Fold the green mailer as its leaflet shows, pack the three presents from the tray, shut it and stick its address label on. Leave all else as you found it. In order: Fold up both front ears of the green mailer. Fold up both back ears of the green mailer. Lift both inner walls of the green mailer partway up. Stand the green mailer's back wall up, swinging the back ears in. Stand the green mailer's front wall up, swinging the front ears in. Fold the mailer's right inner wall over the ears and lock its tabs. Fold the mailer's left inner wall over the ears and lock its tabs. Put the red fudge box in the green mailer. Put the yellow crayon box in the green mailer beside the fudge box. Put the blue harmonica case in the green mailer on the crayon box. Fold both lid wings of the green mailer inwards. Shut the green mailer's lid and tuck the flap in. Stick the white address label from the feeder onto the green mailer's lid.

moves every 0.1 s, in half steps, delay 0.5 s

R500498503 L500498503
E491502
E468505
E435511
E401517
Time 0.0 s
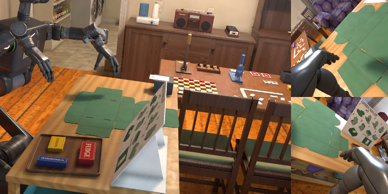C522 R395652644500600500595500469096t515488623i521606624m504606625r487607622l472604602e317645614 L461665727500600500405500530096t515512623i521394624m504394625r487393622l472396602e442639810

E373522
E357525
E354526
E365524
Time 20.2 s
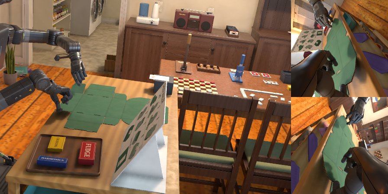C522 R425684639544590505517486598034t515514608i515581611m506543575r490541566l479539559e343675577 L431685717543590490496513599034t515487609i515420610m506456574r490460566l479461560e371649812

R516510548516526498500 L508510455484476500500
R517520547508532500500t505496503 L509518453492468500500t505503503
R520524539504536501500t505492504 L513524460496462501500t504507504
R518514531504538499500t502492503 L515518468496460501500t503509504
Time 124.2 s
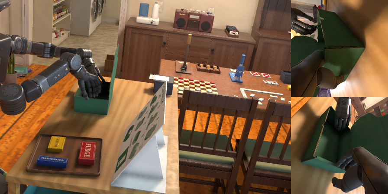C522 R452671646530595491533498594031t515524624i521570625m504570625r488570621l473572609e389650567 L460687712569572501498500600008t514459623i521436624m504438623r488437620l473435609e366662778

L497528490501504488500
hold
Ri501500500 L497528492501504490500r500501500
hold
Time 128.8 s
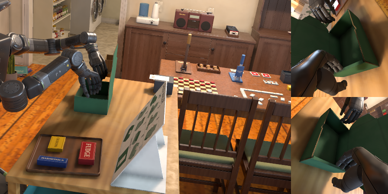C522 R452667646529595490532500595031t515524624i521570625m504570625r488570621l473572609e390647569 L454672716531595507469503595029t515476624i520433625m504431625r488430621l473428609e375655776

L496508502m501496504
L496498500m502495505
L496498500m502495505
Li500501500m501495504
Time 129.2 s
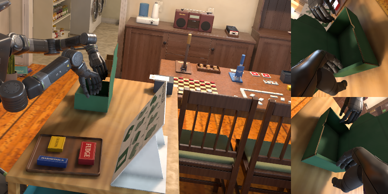C522 R452668646529595490532500595031t515524624i521570625m504570625r488570621l473572609e390647569 L454674716531595507469503595029t515476624i522429626m503434622r488430621l473428609e375655776

L496504500
Li499502500
L498506500i499503500
L498500500
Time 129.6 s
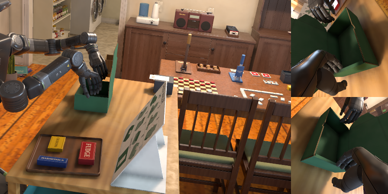C522 R453668646529595490532500595031t515524624i521569625m504570625r488570621l473572609e390647569 L454672716530595508469502595031t515476624i521429625m505431625r488430621l473428609e376655776

L498494500i500503500m500498501
L498490500m499498501
L498488500m499500499
L498490502m499502498
L498492502i500499500
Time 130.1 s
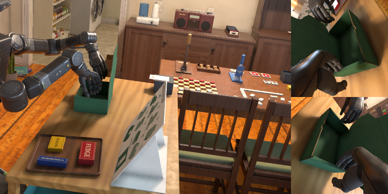C522 R453667646529595490532500595031t515524624i521569625m504570625r488570621l473572609e390647569 L454672716530595508469501595031t515476624i521429626m505430626r488430621l473428609e376655776

Lm500502499
hold
hold
hold
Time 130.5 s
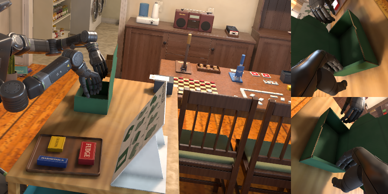C522 R453668646529595490532500595031t515524624i521569625m504570625r488570621l473572609e390647569 L454671717529595509470501595031t515476624i521432626m504428627r488430621l473428609e377655775

L496498498
L494496498
hold
L496496498
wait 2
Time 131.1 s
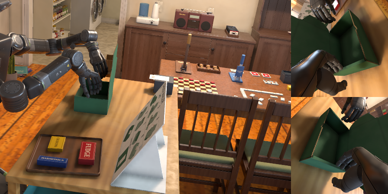C522 R453668646529595490532500595031t515524624i521569625m504570625r488570621l473572609e390647569 L454670717529595509469500595030t515476624i521431626m504431625r488430621l473428609e377655776

L498506498
L498514498
L498518498
L498520498
L498528500i501498500
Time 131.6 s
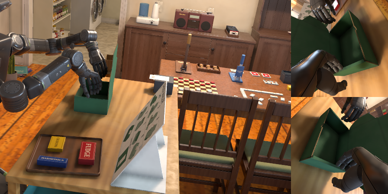C522 R453668646529595490532500595031t515524624i521569625m504570625r488570621l473572609e390647569 L453670717529595509469500595030t515476624i521431626m504431625r488430621l473428609e377655776

L498534502
L498534502
Li502496502
hold
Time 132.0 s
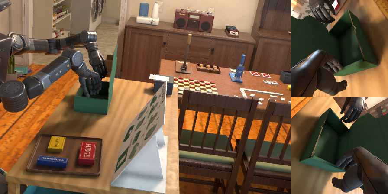C522 R453667646529595490532500595031t515524624i521569625m504570625r488570621l473572609e390647569 L453671717530595508469501595030t515476624i520432625m504431625r488430621l473428609e376655776

Li503495503
L498528502i503494503
L498510502i503494503
R500496498 L496490502i503493503
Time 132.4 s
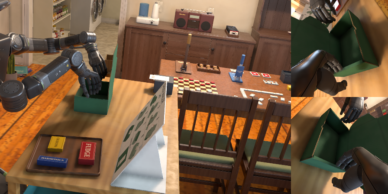C522 R452668646529595490532500595031t515524624i521569625m504570625r488570621l473572609e390647569 L453672716531595506469504595029t515476624i520433623m504431625r488430621l473428609e375655777

R491488489502500502500 L488470507504500506500
R480476477502502504500 L479450516502498506500i500499500
R465460462503504508500 L464440531501496508500i498503499
R459454455503506510500 L459444541497494510500i498504499
R470468468503504508500 L470466530
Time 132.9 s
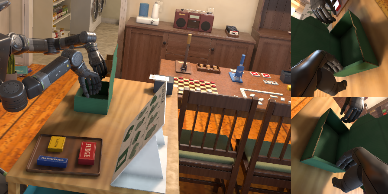C522 R452668646529595490532500595031t515524624i521569625m504570625r488570621l473572609e390647569 L453671717530595507469503595030t515476624i521431625m504431625r488430621l473428609e376655776

hold
hold
hold
R498498498
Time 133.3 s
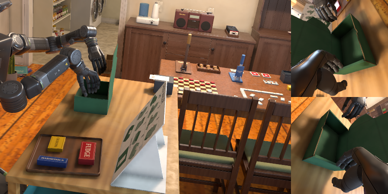C522 R448662641525596491534500594031t515524624i521569625m504570625r488570621l473572609e388645563 L449662722525596508468500595031t515476624i522429626m504431625r488430621l473428609e372648779

hold
L496496498
R496496498
hold
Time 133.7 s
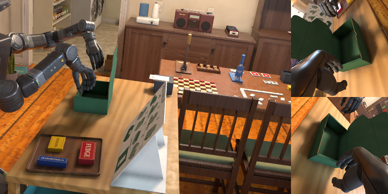C522 R446660638522597491535500594031t515524624i521569625m504570625r488570621l473572609e387645562 L446660724522597507466501594030t515476624i521431626m504431625r488430621l473428609e371646780

hold
hold
L496496498 B500500505
B501500518
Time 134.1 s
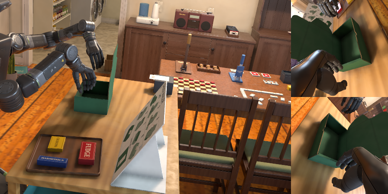C522 R445660638522597491535500594031t515524624i521569625m504570625r488570621l473572609e387645562 L446660724523597508466501594030t515476624i521431626m504431625r488430621l473428609e371646780

B502499537
B502499552
B502499559
R498498498 B503499558
B502499547
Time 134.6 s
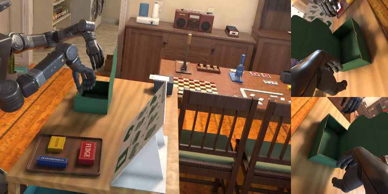C522 R446660639522597492534500594031t515524624i521569625m504570625r488570621l473572609e389644563 L445660726522597508465500594030t515476624i521431626m504431625r488430621l473428609e368646781

B501500529
hold
hold
hold
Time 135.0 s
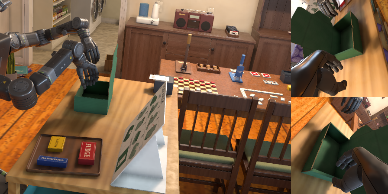C522 R447660659523597495520500598031t515524624i521569625m504570625r488570621l473572609e403644576 L434660744521597511452500588030t515476624i521431626m504431625r488430621l473428609e348646788

hold
L498498500
hold
hold
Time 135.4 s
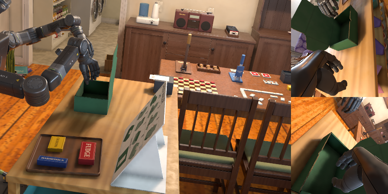C522 R447660668524597496512501599031t515524624i521570625m504570625r488570621l473572609e408644581 L427660752520597512446501584030t515476624i521431626m504431625r488430621l473428609e342646789

hold
hold
L501498496
L505498493498502500500
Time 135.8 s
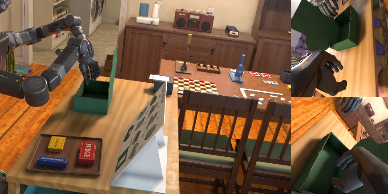C522 R447660668524597497513500599031t515524624i521570625m504570625r488570621l473572609e407644581 L428660752520597512446500584030t515476624i521431626m504431625r488430621l473428609e342646789

L510498487496502499500e519512495
L517496480494504501500e530516492
L525492471492506501500e540522488
L530490462494508501500e551522484
L531484454496510499500e560514479
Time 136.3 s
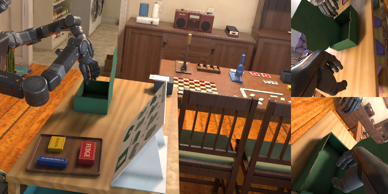C522 R447660668524597497513500599031t515524624i521570625m504570625r488570621l473572609e407644581 L428660752520597512446501584030t515476624i521431626m504431625r488430621l473428609e343647789

L535480447498514500500e567508476
L535474443500514498500e569498472
L534468441502514498500e567490472
L529464442504514499500e563482471
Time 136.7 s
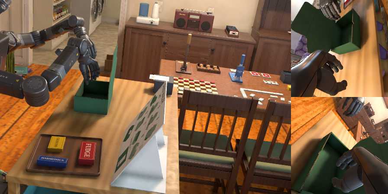C522 R447660668524597497513500599031t515524624i521570625m504570625r488570621l473572609e407644581 L433659746520598506450505586030t515476624i521431626m504431625r488430621l473428609e351651786

L525466447506514499500e557478473
L517468456509510497500e546476475
L512474465507508497500e533480481
L506480477505504497500
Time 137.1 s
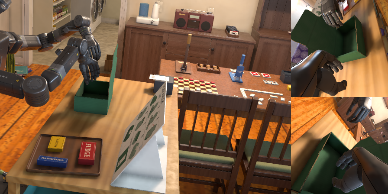C522 R447660668524597497513500599031t515524624i521570625m504570625r488570621l473572609e407644581 L441654735521598504458505591030t515476624i521431626m504431625r488430621l473428609e365650781

L502488488502502498500
hold
hold
hold
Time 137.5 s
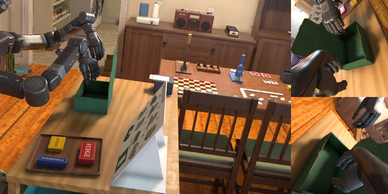C522 R447660668524597497513500599031t515524624i521569625m504570625r488570621l473572609e407644581 L446648726522597507466501594030t515476624i521431626m504431625r488430621l473428609e375646776

hold
hold
L498498500
hold
hold
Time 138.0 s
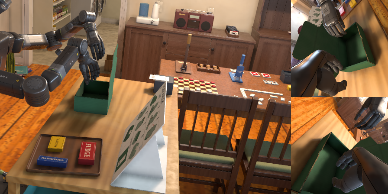C522 R447660668524597497513500599031t515524624i521569625m504570625r488570621l473572609e408644581 L446647725523597508466500594030t515476624i521431626m504431625r488430621l473428609e377645775

L498498498
hold
R500498490500502500500t500497500i500503500m500503500r500503500l500503500
R505504454500516500500t500491500i500509500m500509500r500509500l500509500 L498502498
R511510415502530500500t500486500i500514500m500514500r500513500l500512500 L498506498
R515514393502536500500t500483500i500516500m500516500r500514501l500516500 L499508496
R518514387500538500500t500485500i500514500m500514500r500515500l500514499 L499508496
R517514391500538500500r500510500 L496510497
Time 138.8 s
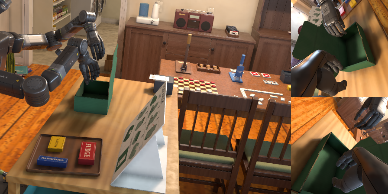C522 R447660668524597497513500599031t515524624i521570625m504570625r488570621l473572609e407644580 L446647725523597508466500594030t515476624i521431626m504431625r488430621l473428609e376645775

R517514391500538502500 L496512501
R515514391500538502500 L498510500
R517514389500538500500e458502435 L498508498
R517514391502538500500 L498508498
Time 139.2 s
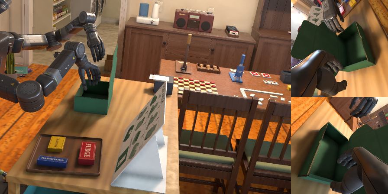C522 R450662651522597493532500595063t515508624i521586625m504586625r488585622l472589609e402648565 L446649725523597508466500594030t515476624i521431626m504431625r488430621l473428609e376646775

R517514391502538500500 L498510500
R517514391500538500500 L498512500
R517514389500538500500 L498510498
R517514391500538500500 L498508498
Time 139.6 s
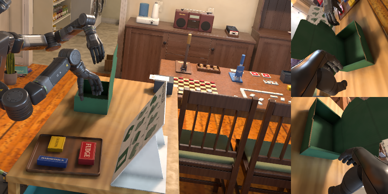C522 R453666628519597487557500582076t515501624i521592625m504592625r488593622l473594607e394649551 L446652725523597508466500594030t515476624i521431626m504431625r488430621l473428609e375647776

R517514391500538500500 L498508500
R517514391500538502500 L498510500
R517514391500538502500e468494473 L498510500
R517514391500538500500e471492475 L498510500
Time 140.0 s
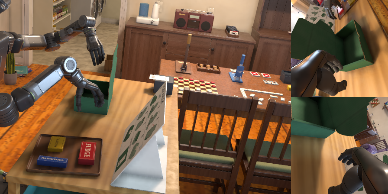C522 R457669606515598483577499564076t515501624i521592625m504592625r488593622l473594607e385650540 L446655725523597508466500594030t515476624i521431626m504431625r488430621l473428609e374648777

R517514391500538500500 L498510500
R517514393500538500500 L498510498
R518512400500536500500 L498508500
R510508435500522500500
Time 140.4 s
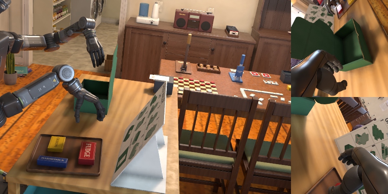C522 R460672586510598481590499543076t515501624i521592625m504592625r488593622l473594607e379651535 L446656725523597508466500594030t515476624i521431626m504431625r488430621l473428609e373649777

hold
R498496500 L498498500
R497496504498500498500
hold
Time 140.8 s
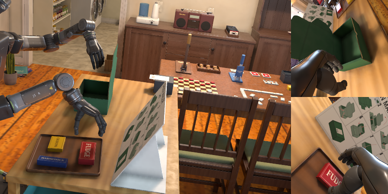C522 R464675563504598480599500517076t515501624i521592625m504592625r488593622l473594607e374650530 L446659725523597508467500594030t515476624i521431626m504431625r488430621l473428609e372650777

hold
hold
hold
R500498502 L498498502
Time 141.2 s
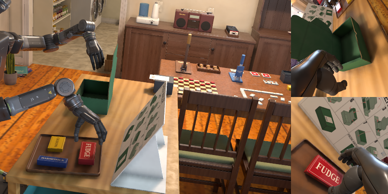C522 R466676555501598479600500507076t515501624i521592625m504592625r488593622l473594607e372650530 L446660725523597508466500594030t515476624i521431626m504431625r488430621l473428609e372650777

R499498504
hold
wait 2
R494530499500500502500t500499500i500501500m500501500r500501500l500501500
R490558496
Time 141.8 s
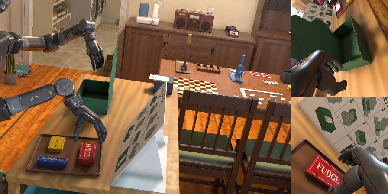C522 R466676555502598479600499507076t515501624i521592625m504592625r488593622l473594607e372650530 L446660725523597508467500594030t515476624i521431626m504431625r488430621l473428609e372650777

R492570497m500501500
R496554499
R498530500
R498508500
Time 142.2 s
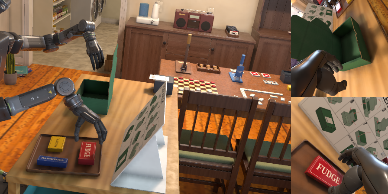C522 R465678555502598479600500507076t515501624i521592625m504592625r488593622l473594607e372651530 L446660725523597508466500594030t515476624i521431626m504431625r488430621l473428609e372650777

Ri500501500
hold
Rt500503500i500497500m500497500r500498500l500498501
Rt500505500i500495500m500495500r500495500l500496502
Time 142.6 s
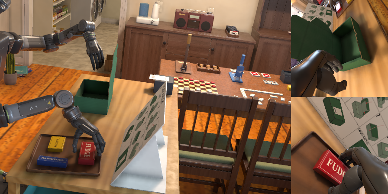C522 R465690555501598479600501507078t515500624i521593625m504593625r488593622l473595607e370654529 L446660725523597508466500594030t515476624i521431626m504431625r488430621l473428609e372650777

hold
Rt500505500i500495500m500495500r500495500l500496501
Rt500505500i500495500m500495500r500495500l500494501
Rt500505500i500495500m500495500r500495500l500494500
Rt500504500i500495500m500495500r500495500l500495500
Rt500504500i500495500m499500500r500495500l500496500
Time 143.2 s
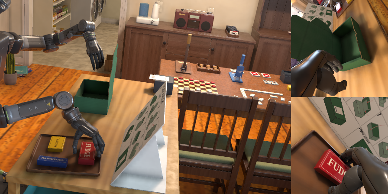C522 R465690555501598479600500507073t515503624i521590625m504590625r488591622l473593608e370655529 L446660725523597508466500594030t515476624i521431626m504431625r488430621l473428609e372650777

Rt500504500i500495500m500501500r500495500l500495500
Rt500504500i500495500r500495500l500495500
Rt500502500i500499500m500499500r500499500l499498500
Rt500508500i500497500m500497500r500499500
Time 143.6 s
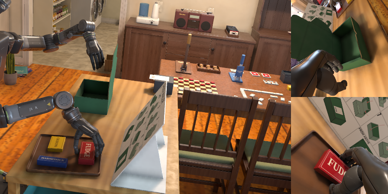C522 R465690555501598479600500507061t515509624i521585625m504584625r488584622l473585609e370655529 L446660725523597508466500594030t515476624i521431626m504431625r488430621l473428609e372650777

Rt501514499i500494500m500495500r500498500
Rt501515498i500493499m500496499
Rt500515498i500491499m500495499l500499500
Ri500490499m500495499r500497499l500498500
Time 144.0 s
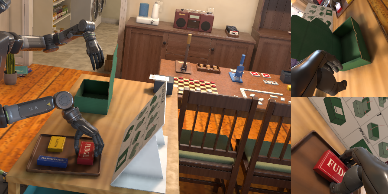C522 R465690555501598479600500507057t515511624i521581625m504584625r488580622l473579609e370655529 L446660725523597508466500594030t515476624i521431626m504431625r488430621l473428609e372650777

hold
hold
R497472504
R496444512500496500500e510478502
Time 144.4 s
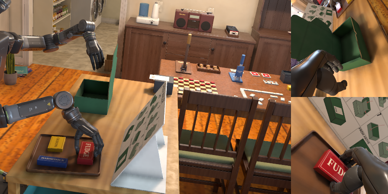C522 R465690555501598479600500507053t516514624i521582625m504582625r487581622l472579609e370655529 L446660725523597508466500594030t515476624i521431626m504431625r488430621l473428609e372650777

R496430538500488498500e515474504
R492438564500480500500
R492446590500472500500
R492448602500468500500
R489452606500466500500
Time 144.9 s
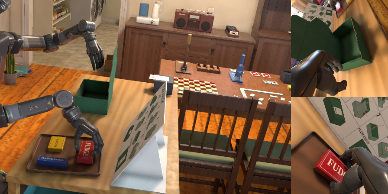C522 R465685556501598479600500508053t515514624i521581625m504581625r487580621l472577609e371653529 L446660725523597508466500594030t515476624i521431626m504431625r488430621l473428609e372650777

R486454605500466500500
R483460607502466500500
R479466606502466500500e539490534
R475474607500464500500e537490534
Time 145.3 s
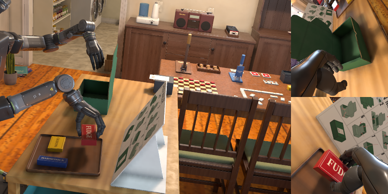C522 R464675569505598479597500523053t515513624i521581625m504581625r487580621l472577609e374650531 L446660725523597508466500594030t515476624i521431626m504431625r488430621l473428609e372650777

R469480606500466500500t498514498
R465486608500466500500
R465490606502466500500
R469494606502464500500
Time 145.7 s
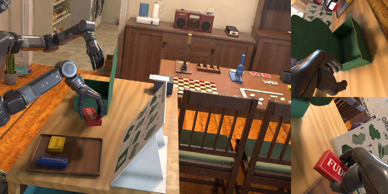C522 R461667592509598482589500546053t515513624i521581625m504581625r487580621l472577609e383649538 L446660725523597508466500594030t515476624i521431626m504431625r488430621l473428609e372650777

R473496609500464500500
R479496610500464500500
R485498611500464500500e538496569
R491498610502464500500e535494572
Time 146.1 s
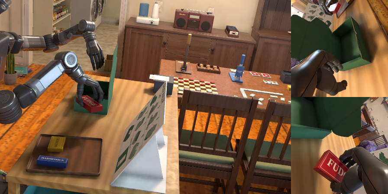C522 R454664617514598484573501569053t514513624i521580625m504581625r487580621l472577609e392648548 L446660725523597508466500594030t515476624i521431626m504431625r488430621l473428609e372650777

R497498611502464500500
R501500611502464500500t501515498r501498500
R503502612500464498500
R507508610500464498500
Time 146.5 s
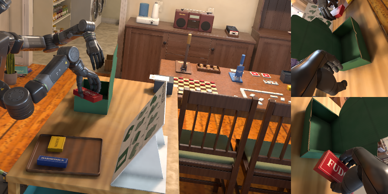C522 R450663638517598488555501584053t514513624i521580625m504581625r487580621l472577609e398648557 L446660725523597508466500594030t515476624i521431626m504431625r488430621l473428609e372650777

R511510609502464498500
R516512606502464500500
R515512599502466500500e502480602
R508508564500478498500e500480565
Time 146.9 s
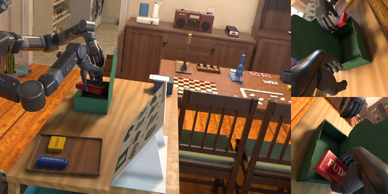C522 R451664664519598493528501596053t514513624i521580625m504581625r488581621l472577609e407647579 L446660725523597508466500594030t515476624i521431626m504431625r488430621l473428609e372650777

Re500490524
hold
R499494492
R498496498502502500500 E498500
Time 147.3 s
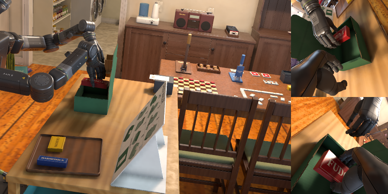C522 R454667687520598499503501600053t514513624i521580625m504581625r488581621l472577609e409645601 L446660725523597508466500594030t515476624i521431626m504431625r488430621l473428609e372650777

E482500
E455500
E428500
E418500
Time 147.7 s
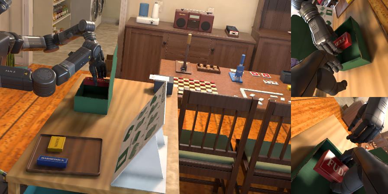C522 R454668690521598499499501600052t514513624i521580625m504581625r488581622l472577609e409643604 L446660725523597508466500594030t515476624i521431626m504431625r488430621l473428609e372650777

E430500
hold
hold
hold
